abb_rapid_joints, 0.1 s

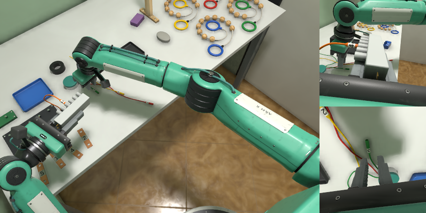R joints 82 -7 -72 32 67 -78 19, 823 48 48, 23 12 -96, -32 95 4, 18. L joints 32 10 4 108 77 -82 134, 634 143 205, 41 -90 -13, -91 -38 -17, 25. Torso joints 463. Camera 228 124 781, 42 -28 -86, -57 -82 -1
T_ROB_R: MoveAbsJ [82.4,-6.5,-72.0,32.2,67.4,-78.2,18.9], vmax, fine, tool0;
T_ROB_R: g_MoveTo 18.2;
T_ROB_L: MoveAbsJ [32.2,10.2,4.1,108.3,77.3,-81.7,134.0], vmax, fine, tool0;
T_ROB_L: g_MoveTo 24.7;
Set_torso [462.7];

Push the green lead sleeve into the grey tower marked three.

T_ROB_R: MoveAbsJ [81.5,-7.1,-72.7,31.0,66.0,-76.8,19.2], vmax, fine, tool0;
T_ROB_L: g_MoveTo 1.0;
